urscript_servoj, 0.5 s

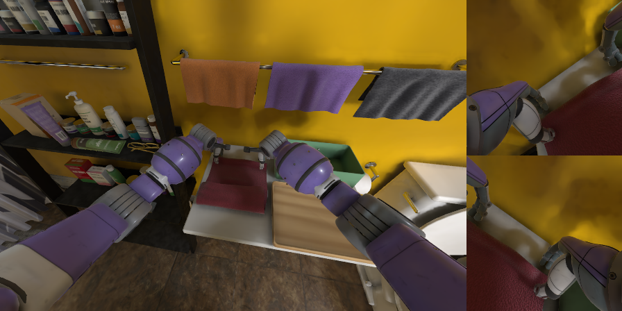R joints 81 11 -59 63 22 -64 48, 660 -36 24, 0 0 -100, 100 0 0, 39, tips 15 20 124, 24 74 126, 6 74 125, -10 40 66. L joints 70 20 -37 70 21 -64 28, 663 161 24, 0 0 -100, -100 0 0, 39, tips 15 -20 124, 23 -74 125, 7 -74 125, -10 -40 66. Torso joints 410. Base. Head 9 45. Camera 174 13 533, 70 11 -70, 16 -99 0
servoj([1.4091, 0.1904, -1.0317, 1.1017, 0.3787, -1.1145, 0.8347]) # right
rq_move(152) # right
set_thumb([0.015, 0.020, 0.124]) # right
set_index([0.024, 0.074, 0.126]) # right
set_middle([0.006, 0.074, 0.125]) # right
set_ring([-0.010, 0.040, 0.066]) # right
servoj([1.2267, 0.3445, -0.6501, 1.2186, 0.3683, -1.1123, 0.4862]) # left
rq_move(151) # left
set_thumb([0.015, -0.020, 0.124]) # left
set_index([0.023, -0.074, 0.125]) # left
set_middle([0.007, -0.074, 0.125]) # left
set_ring([-0.010, -0.040, 0.066]) # left
set_torso([0.410])
set_base([0.000, 0.000, 0.0000])
set_head([0.1607, 0.7790])

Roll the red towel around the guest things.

servoj([1.4016, 0.1854, -1.0332, 1.0836, 0.3720, -1.0949, 0.8348]) # right
servoj([1.2221, 0.3374, -0.6524, 1.2003, 0.3611, -1.0933, 0.4860]) # left
set_head([0.1631, 0.7789])
